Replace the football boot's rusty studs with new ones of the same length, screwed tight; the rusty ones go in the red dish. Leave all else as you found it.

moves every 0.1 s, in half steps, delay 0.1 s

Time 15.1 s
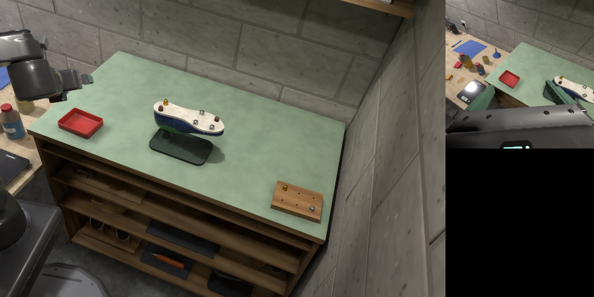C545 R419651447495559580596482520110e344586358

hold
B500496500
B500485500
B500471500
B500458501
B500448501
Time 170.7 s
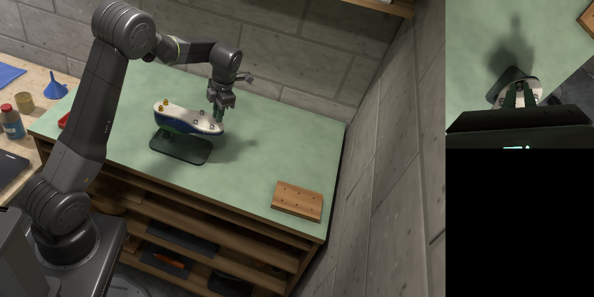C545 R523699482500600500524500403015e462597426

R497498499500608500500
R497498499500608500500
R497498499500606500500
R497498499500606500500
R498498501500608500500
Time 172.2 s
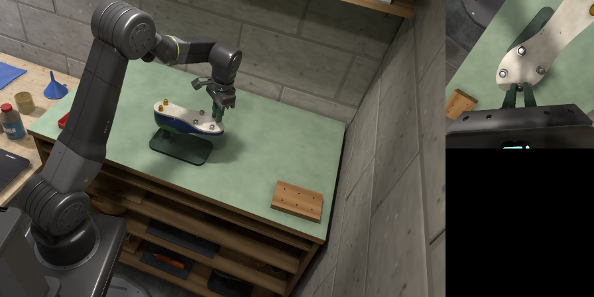C545 R522699482500600500471500596015e462597427

R500498500500606500500
R500498500500608500500
R502498499499608498500
R501498497499606498500
R501498497499606498500
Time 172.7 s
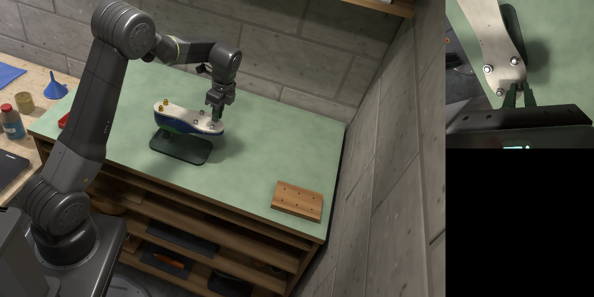C545 R522699482500600500567500574015e462597427

R501498497499606498500
R499498498500606500500
R499498498500608500500
R498498496500600500515
R498498496500560500509
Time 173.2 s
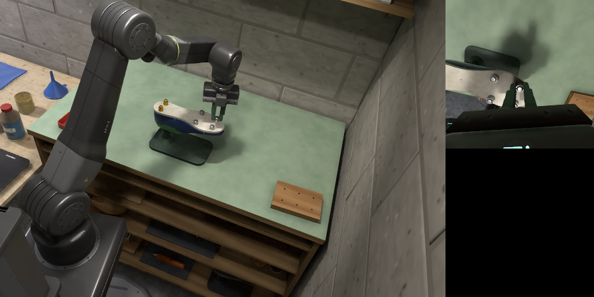C545 R522699482500600500598500481015e462597427

R498498496500520500500
hold
hold
hold
R497498499500492500500
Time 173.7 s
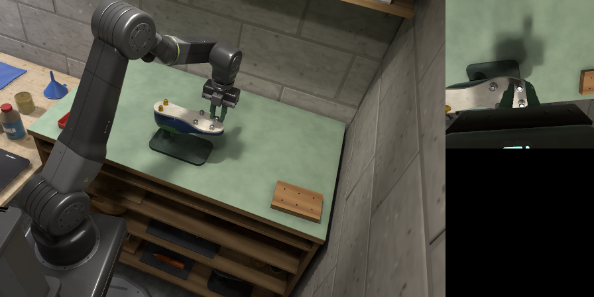C545 R523699482500600500593500464024e462597426

R497498499500454500500
R497498499500414500500
R497498499500398500500
R497498497500394500500
R498498496500392500500
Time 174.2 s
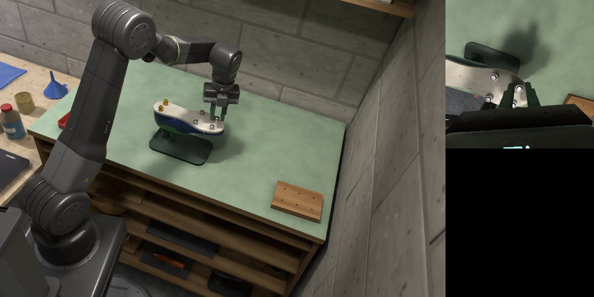C545 R523699482500600500596500528024e462597427

R499498498500392500500
R497498499500394500500
R497498499500394500500
R497498497500394500500
R497498497501394502500
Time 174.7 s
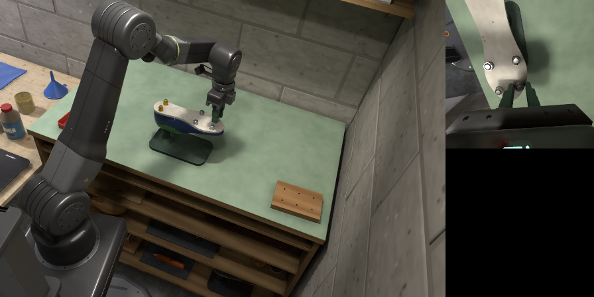C545 R523699482500600499525500597024e462597427

R497496499501394502500
R499496498500394500500
R498498496502392499500
R497498497502392499500
R497498499500394500500
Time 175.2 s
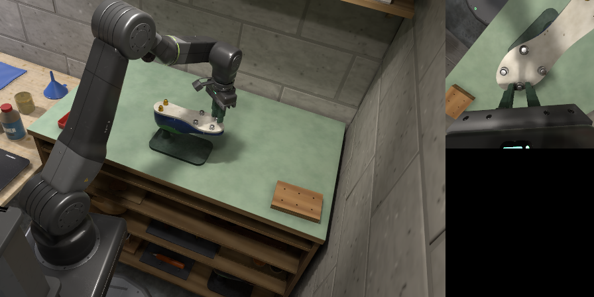C545 R522699482500600500430500571024e462597426

R497498499500394500500
R499498498500394500500
R499498498500394500500
R497498499500394500500
R497498497500392500500
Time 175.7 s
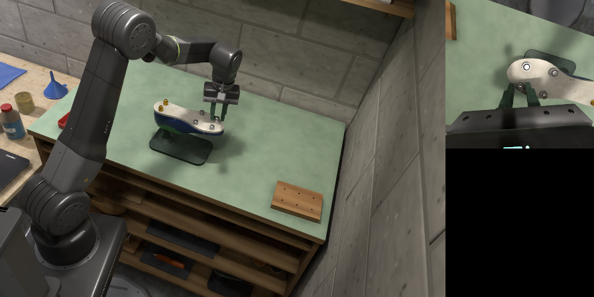C545 R523699482500600500403500477024e462597427

R497496497500392500500
R497498497502394499500
R497498499502394499500
R499498498500394500500
R499498498500394500500
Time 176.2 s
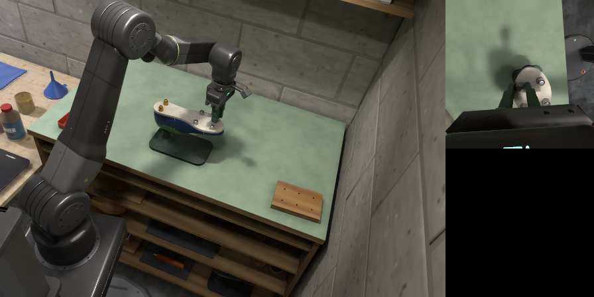C545 R522699482500600500469500405024e462597427

R497498497500394500500
R497496497500392500500
R497496499502400499500
R499498498502440499500
R498498496500480500500
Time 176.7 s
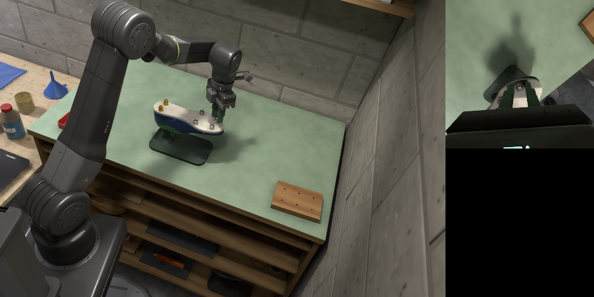C545 R522699482500600500560500420024e462597426

hold
R497498499500500500476
hold
hold
hold
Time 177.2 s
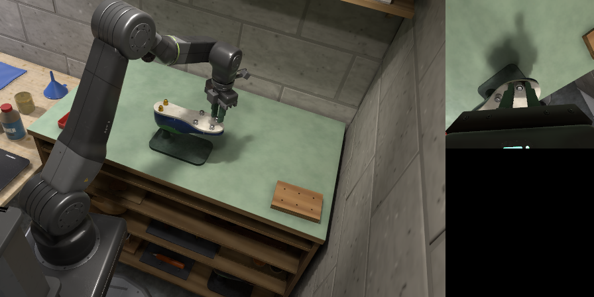C545 R523699482500600500563500423015e462597427

hold
hold
R497498499500546500500
R497498499500592500500
R497498499500606500500
R497498499500606500500
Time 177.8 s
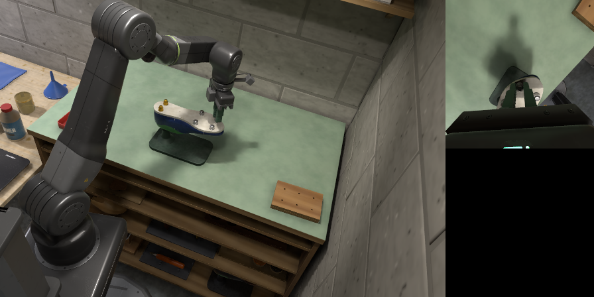C545 R523699482500600500513500401015e462597427

R497498499499606498500
R497498499499606498500
R497498499500606500500
R497498499500608500500
R497498499500608500500
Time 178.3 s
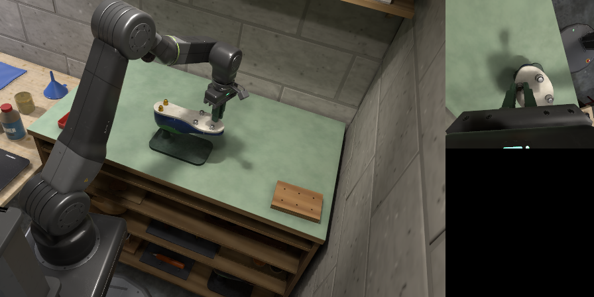C545 R523699482500600500422500438015e462597427

R497498499500606500500
R498498501500606500500
R498498501500606500500
R498498501500606500500
R498498501500608500500
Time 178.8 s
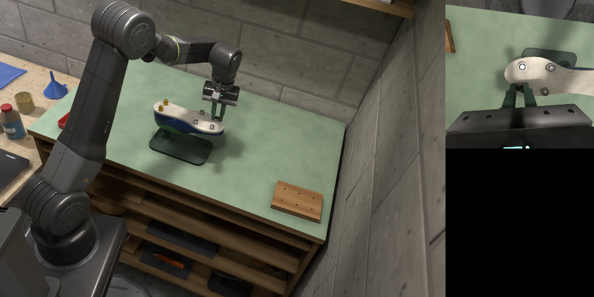C545 R522699482500600500406500534015e462597427

R500498500499608498500
R500498500499606498500
R500498500501606497500
R500498500501606497500
R500498500500606500500
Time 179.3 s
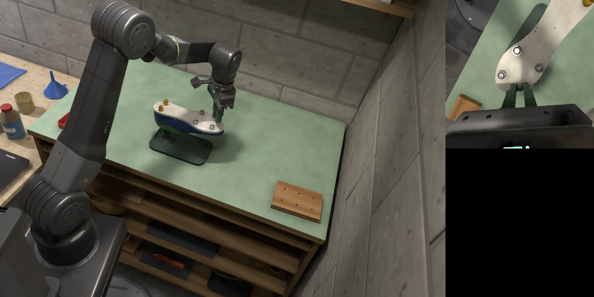C545 R522699482500600500481500598015e462597427

R500498500500608500500
R499498498499608498500
R499498498499606498500
R499500498499606498500
R499500498499606498500
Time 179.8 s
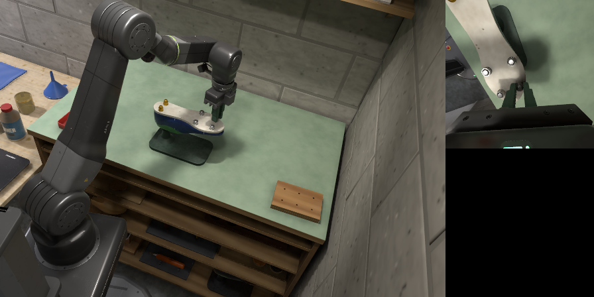C545 R522699482500600500574500567015e462597427

R499500498500606500500
R499500498500608500500
R499500498499608498500
R499500498499600498514
R499500498500560500509
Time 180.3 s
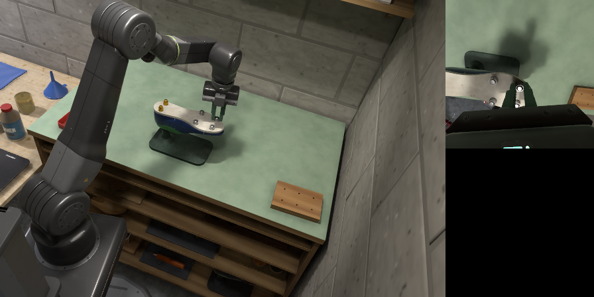C545 R522699482500600500596500473015e462597427

R499500498500520500500
hold
hold
R497498497
R497496497500492500500
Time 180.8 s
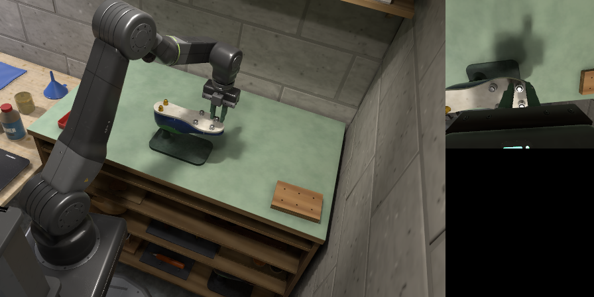C545 R523699482500600500593500464024e463597427

R497496499502456499500
R497498499502416499500
R497498497500400500500
R497498499500396500500
R499498498500396500500
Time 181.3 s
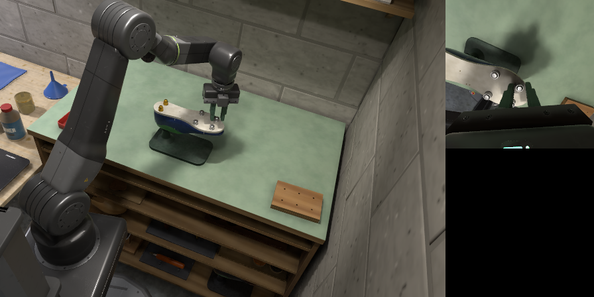C545 R522699482500600500593500536024e462597427

R498498496500396500500
R497498497500396500500
R497498499500398500500
R497498499500398500500
R499498498500396500500
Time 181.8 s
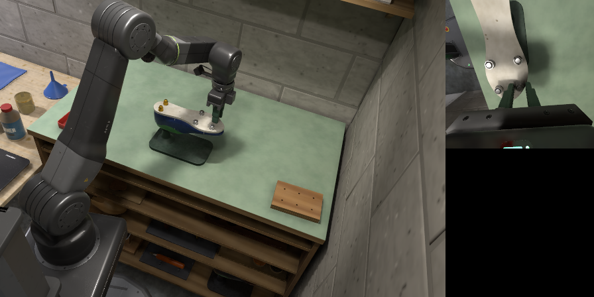C545 R522699482500600500521500598024e462597427

R498498496500396500500
R497498497500396500500
R497496499501396502500
R497496499501398502500
R499498498500398500500
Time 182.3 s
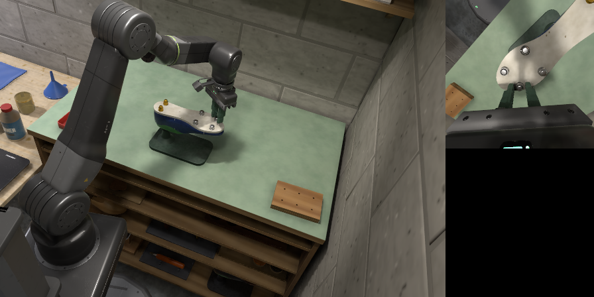C545 R523699482500600500429500570024e462597427

R497498497500396500500
R497498497500396500500
R497498499502396499500
R497498499502396499500
R498498496500404500500
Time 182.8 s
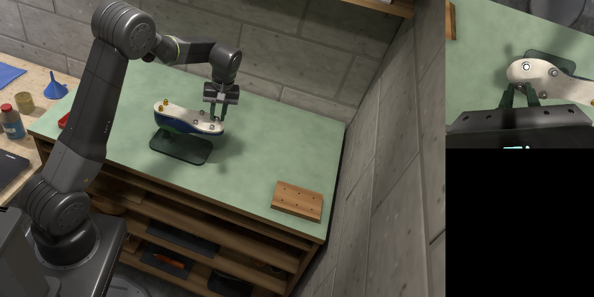C545 R522699482500600500402500478024e462597427

R499498498500442500500
R497498499500480500500
hold
R497498497500500500476
hold
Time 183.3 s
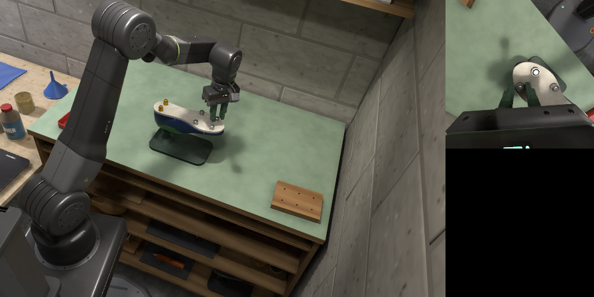C545 R522699482500600500412500453024e462597427

hold
hold
R499498498
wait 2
R499498498499544498500
R499498498499586498500
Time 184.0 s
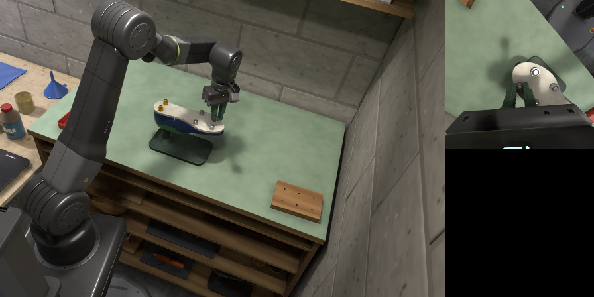C545 R522699482500600500406500465015e462597427

R499498498500598500500
R499498498502598499500
R499498498499598498500
R499498498500598500500
R499498498500598500500
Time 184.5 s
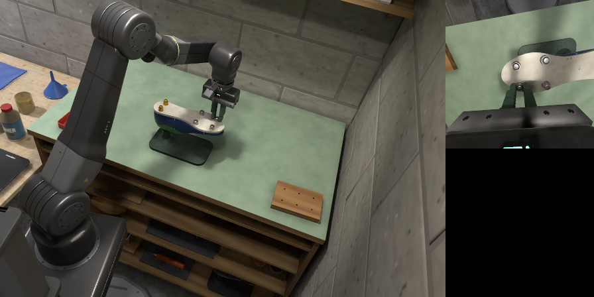C545 R522699482500600500417500556015e462597427

R497498499500598500500
R499498498499598498500
R497498499499598498500
R497498499501598497500
R497498499499598498500
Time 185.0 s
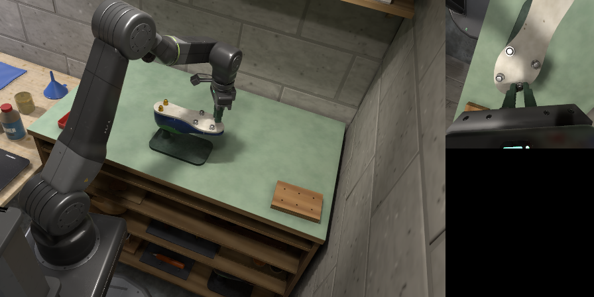C545 R522699482500600500497500600015e462597427

R497498499500598500500
R497498499500600500500
R497498499500600500500
R497498499500600500500
R499498498499600498500
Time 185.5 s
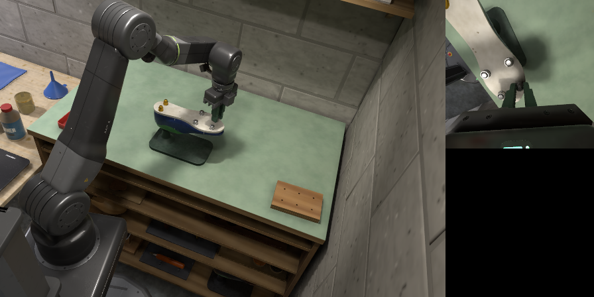C545 R522699482500600500579500561015e462597427

R499498498499600498500
R497498499502600499500
R499498498502596499500
R499498498500580500500
R497498499500558500515
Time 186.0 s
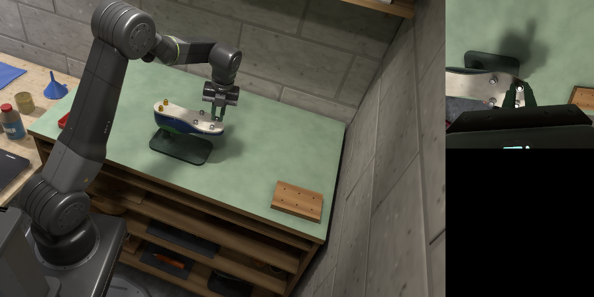C545 R522699482500600500597500478015e462597427

R499498498500532500509
hold
hold
hold
hold
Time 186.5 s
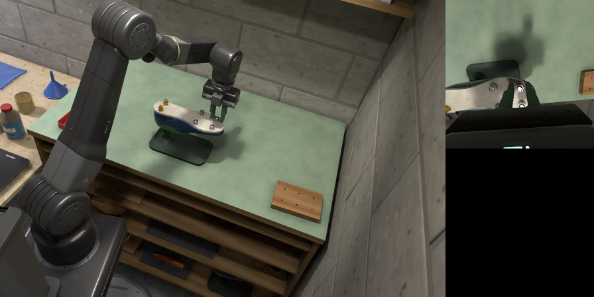C545 R523699482500600500593500464024e462597427

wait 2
R497472497501496497500
R494446496505490496500
R492434492513488490500
R491438489522492484522
R489446483526496480500
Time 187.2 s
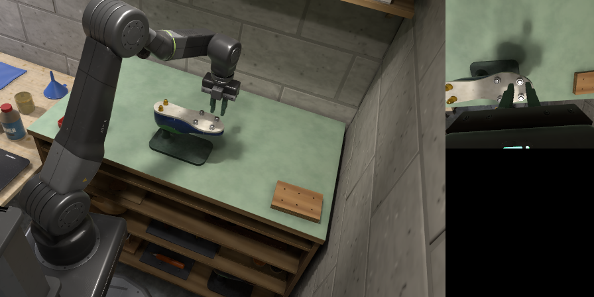C545 R522688481505600507596497470024e456590417

R486454482530498479540
R483458481530498479540
R482458477530500479540
R480460474528500479540
R479460470528500479540
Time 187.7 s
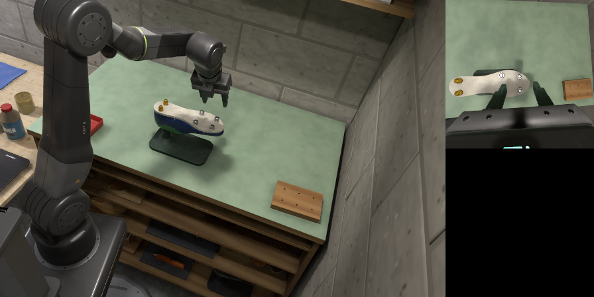C545 R518676476525591534594486469064e441581398

R476464469525500483540
R476470469518500486540
R486482482509500492540
R495494493502500499523
R500500500
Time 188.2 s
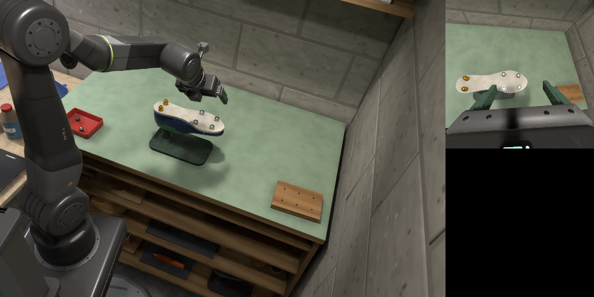C545 R513668469535580549592480467104e432578385

R500500500500500500500
hold
hold
hold
hold
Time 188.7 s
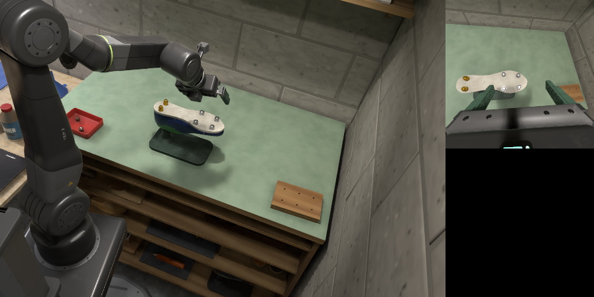C545 R513669469535580549592480467110e432578385

hold
hold
hold
hold
hold
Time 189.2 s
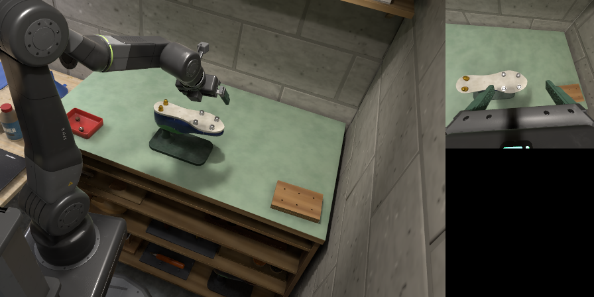C545 R513669469535580549592480467110e433578385

done
